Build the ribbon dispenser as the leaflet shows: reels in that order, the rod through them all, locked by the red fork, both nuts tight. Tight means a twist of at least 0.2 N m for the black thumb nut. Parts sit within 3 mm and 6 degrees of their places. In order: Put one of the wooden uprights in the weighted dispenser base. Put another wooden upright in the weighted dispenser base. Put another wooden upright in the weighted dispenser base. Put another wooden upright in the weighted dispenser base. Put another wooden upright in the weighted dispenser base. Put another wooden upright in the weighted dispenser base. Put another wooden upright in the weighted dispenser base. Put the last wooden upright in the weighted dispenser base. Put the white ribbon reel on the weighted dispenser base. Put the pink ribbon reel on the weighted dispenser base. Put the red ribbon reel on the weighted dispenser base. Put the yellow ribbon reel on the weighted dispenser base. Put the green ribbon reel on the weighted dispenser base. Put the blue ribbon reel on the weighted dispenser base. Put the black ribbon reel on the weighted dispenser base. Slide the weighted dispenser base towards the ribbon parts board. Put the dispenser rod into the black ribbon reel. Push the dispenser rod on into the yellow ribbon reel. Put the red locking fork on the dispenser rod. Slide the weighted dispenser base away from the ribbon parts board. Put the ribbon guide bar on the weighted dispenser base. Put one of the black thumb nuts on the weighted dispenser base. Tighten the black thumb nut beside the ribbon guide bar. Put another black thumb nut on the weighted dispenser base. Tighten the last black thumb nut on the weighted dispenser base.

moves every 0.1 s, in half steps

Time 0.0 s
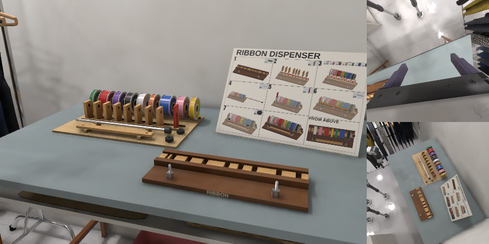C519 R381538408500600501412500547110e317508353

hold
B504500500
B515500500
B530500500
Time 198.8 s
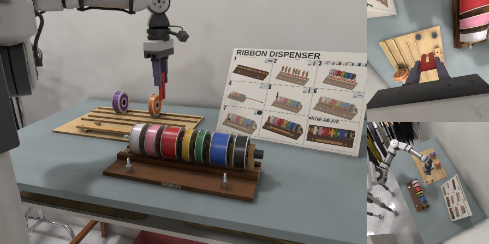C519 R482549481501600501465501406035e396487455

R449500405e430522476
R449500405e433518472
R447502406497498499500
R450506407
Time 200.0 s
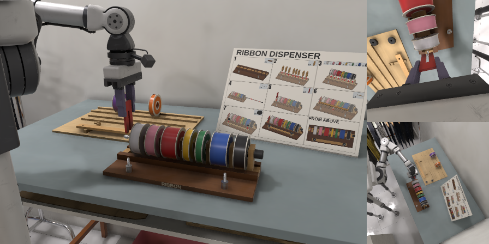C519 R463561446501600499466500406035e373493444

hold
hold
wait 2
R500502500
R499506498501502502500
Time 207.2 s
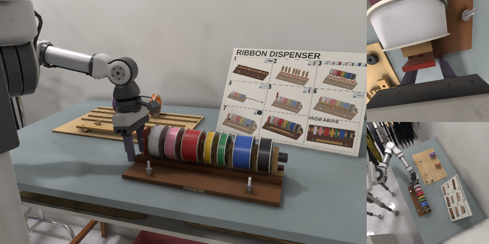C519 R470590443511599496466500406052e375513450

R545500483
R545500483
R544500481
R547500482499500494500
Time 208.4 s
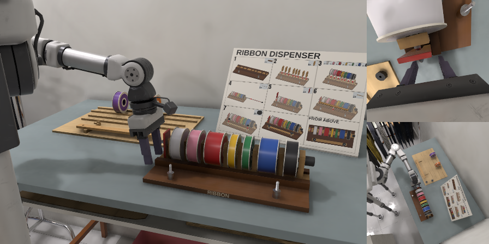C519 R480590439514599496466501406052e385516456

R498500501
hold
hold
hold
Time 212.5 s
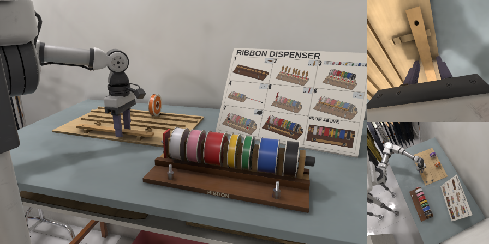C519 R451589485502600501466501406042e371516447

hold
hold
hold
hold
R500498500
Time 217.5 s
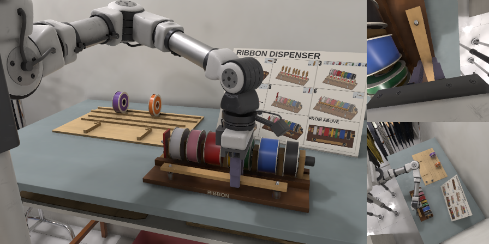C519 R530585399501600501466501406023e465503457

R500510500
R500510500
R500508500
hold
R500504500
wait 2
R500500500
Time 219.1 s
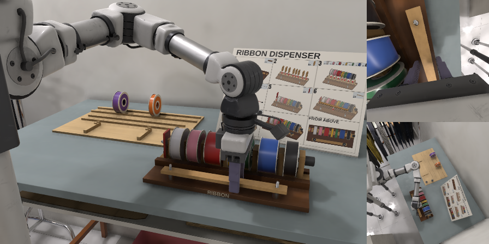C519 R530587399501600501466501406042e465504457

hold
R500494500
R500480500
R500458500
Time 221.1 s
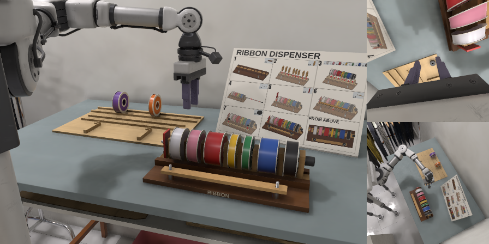C519 R505561467501600500454501411039e416498464

R464508597500504500500
R468524591503506501500
R474548573
R481566551500502500500
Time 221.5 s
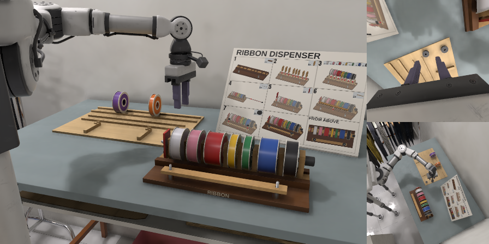C519 R498568484501600501451501413039e411503464

R490576527500502500500
R496570509
R499552503
R500532500
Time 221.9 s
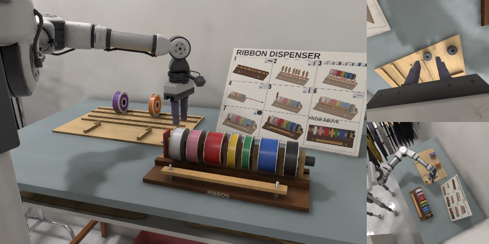C519 R497581487501600501451501413039e411510465

R500518500
R502508499
R500504500
hold
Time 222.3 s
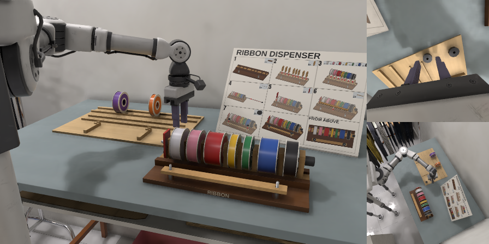C519 R497583487501600501451501413039e411511465

hold
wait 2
R502514499
R503530501
R501536502
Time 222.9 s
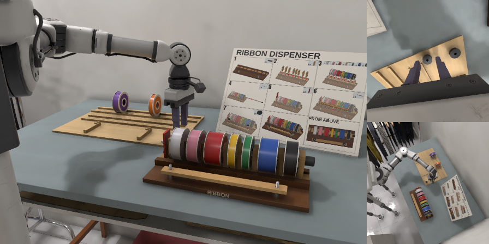C519 R498586487501600501451501413039e412513465

R500530500
R500518500
hold
hold
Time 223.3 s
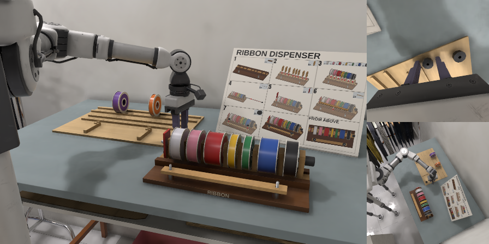C519 R498590487501600501451501413039e412515465

R499500498498502501480
hold
R500500500500500500500
hold
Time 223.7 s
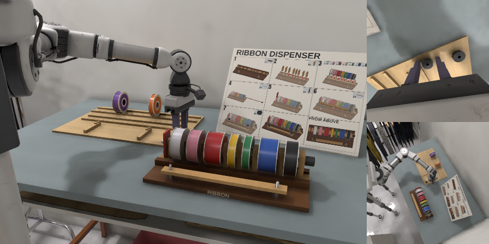C519 R498590487501600500450501413032e412515465

hold
hold
R500496500
R500482500
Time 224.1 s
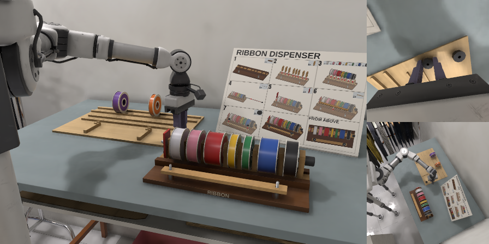C519 R498590487501600500450501413025e412515465

R500464500
R500436500
R499416498
R499404487500498500500
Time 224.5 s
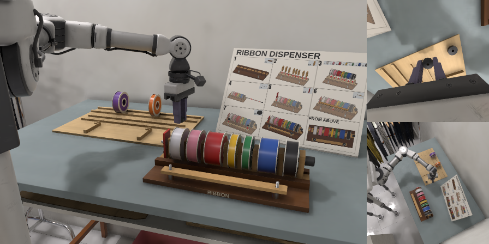C519 R498578487501600500450501413025e411508465

R499406470
R498428441500496500500
R494456415498494501500
R492480400498494501500
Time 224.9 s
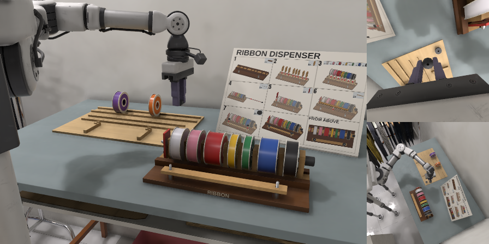C519 R497563478501600501452501412025e408499462

R494492395500494500500
R494498395499492498500e491494496
R493500393497492499500
R495500392498494501500
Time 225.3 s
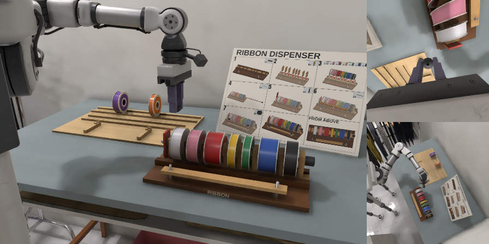C519 R495561452501600501458501409025e406496461

R496500394500494500500
R494500395500494500500
R494500395500494500500
R494502395500494500500
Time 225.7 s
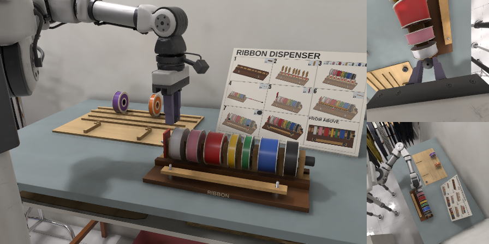C519 R494561429501600501462502408025e411492461

R494508399498494501500
R496528426498494501500
R497548455
R498548480
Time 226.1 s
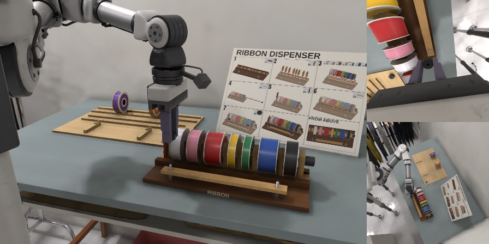C519 R493567413500600501465501406025e420491462

R499534494499500498500
R500520500
R501510502
R501504502
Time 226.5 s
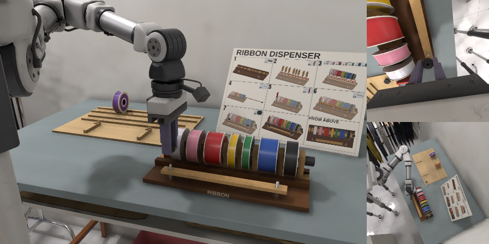C519 R493572413501600501465501406025e421494463

R500502500
hold
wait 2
R500502500
R499506498
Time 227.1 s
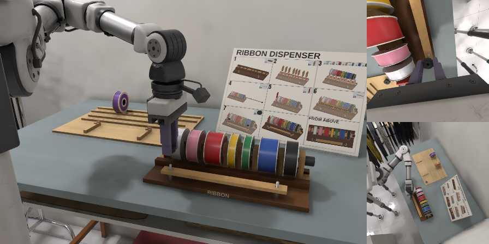C519 R493573413501600501465501406025e422494463

R501510497
R501512497
R500512500
R500510500
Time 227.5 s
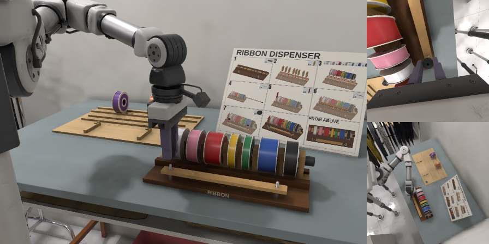C519 R493575412501600501465501406025e422495464

R500510500
R500512500
R500512500
R500510500
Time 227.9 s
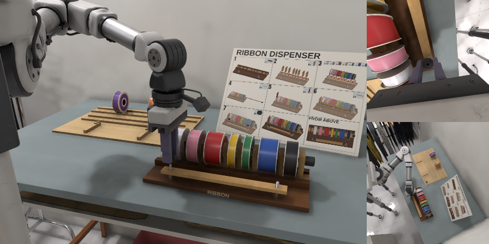C519 R493578412501600501465501406025e423496464

R500510500
R500510500
R500512500
R500512500
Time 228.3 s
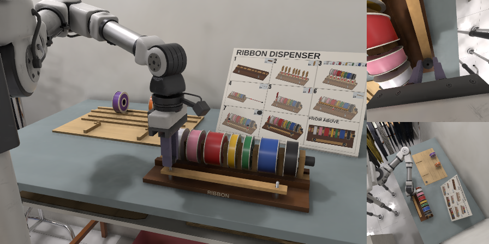C519 R493580412501600501465501406025e424497464

R500510500
R500510500
R500510500
R500510500
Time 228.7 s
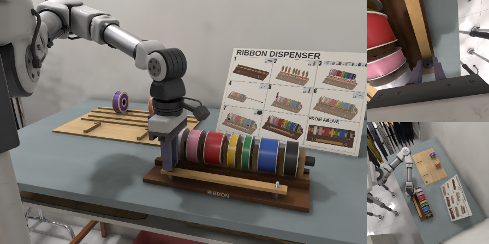C519 R493582412501600501465501406025e424499464

R500508500
R500500500
hold
hold
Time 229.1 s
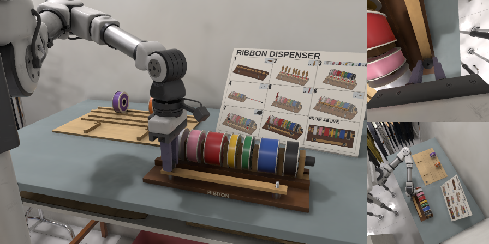C519 R493582412501600501465501406025e424499464

hold
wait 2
R500500500500524500504
R500500500500552500500
R500500500500578500500
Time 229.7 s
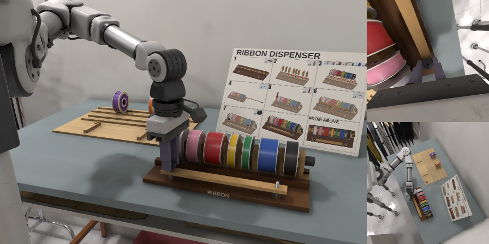C519 R493582412501600500454501411025e424499464

R500500500500592500500
R500500500500600500500
R500500500501602502500
R500500500501602502500
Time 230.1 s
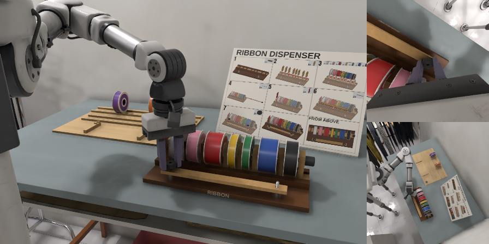C519 R493583412501600500405501468026e424498464

R500500500501602502500
R500500500500602500500e498506501
R500500500500602500500
R500500500501602502500
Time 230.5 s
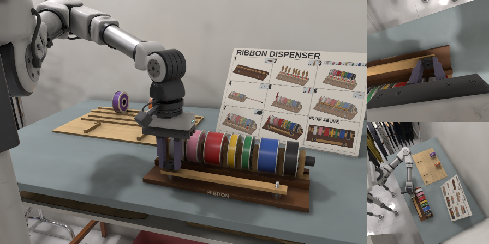C519 R493583412501600500409501542025e424499464

R500500500501602502500
R500500500501602502500
R500500500501602502500
R500500500501602502500e503506501
